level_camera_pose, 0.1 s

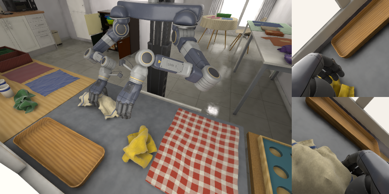R -264 535 591, -6 99 -12, -45 -13 -88, 64, tips 16 0 124, 21 78 125, 4 78 126, -13 78 122, -27 87 110. L -80 422 416, 0 100 0, 58 0 81, 43, tips 15 -18 125, 21 -75 126, 4 -76 125, -13 -76 122, -27 -77 110. Base. Camera 1364, 1 64 77, 100 -1 0
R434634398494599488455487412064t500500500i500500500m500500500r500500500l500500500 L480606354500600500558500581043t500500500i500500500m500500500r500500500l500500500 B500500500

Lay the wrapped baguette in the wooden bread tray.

R434627397493599488455486412049t499511501i500496500m500496499r500498500l499504499 L480605354500600500558500581043r500501500l500501500
